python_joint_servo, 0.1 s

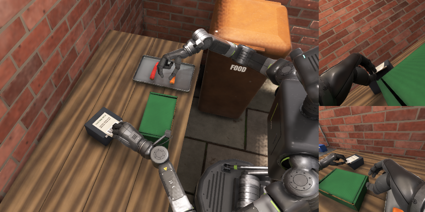R joints 53 52 -24 110 75 -61 45, 549 -189 161, 9 67 -74, 98 6 17, 22, tips 15 28 124, 23 65 125, 6 66 125, -10 40 66, -21 39 59. L joints 66 38 -69 97 -18 -33 83, 680 90 86, 73 -27 -63, -59 22 -78, 0, tips 15 -37 124, 23 -52 124, 6 -53 126, -10 -40 62, -21 -39 56. Torso joints 189. Base. Camera 417 543 935, 13 -58 -80, -97 -25 3
right.servo_j([0.918, 0.907, -0.416, 1.928, 1.302, -1.073, 0.782])
right.gripper.move(0.022)
right.move_thumb(0.015, 0.028, 0.124)
right.move_index(0.023, 0.065, 0.125)
right.move_middle(0.006, 0.066, 0.125)
right.move_ring(-0.010, 0.040, 0.066)
right.move_little(-0.021, 0.039, 0.059)
left.servo_j([1.159, 0.669, -1.201, 1.688, -0.306, -0.577, 1.444])
left.gripper.move(0.000)
left.move_thumb(0.015, -0.037, 0.124)
left.move_index(0.023, -0.052, 0.124)
left.move_middle(0.006, -0.053, 0.126)
left.move_ring(-0.010, -0.040, 0.062)
left.move_little(-0.021, -0.039, 0.056)
torso.move(0.189)
base.move(0.000, 0.000, 0.000)

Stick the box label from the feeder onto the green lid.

right.servo_j([0.919, 0.907, -0.416, 1.927, 1.302, -1.073, 0.782])
right.move_index(0.023, 0.066, 0.125)
right.move_little(-0.022, 0.039, 0.059)
left.servo_j([1.195, 0.665, -1.212, 1.682, -0.258, -0.584, 1.421])
left.move_thumb(0.016, -0.046, 0.121)
left.move_index(0.022, -0.049, 0.123)
left.move_middle(0.006, -0.047, 0.123)
left.move_ring(-0.010, -0.040, 0.059)
left.move_little(-0.021, -0.040, 0.054)
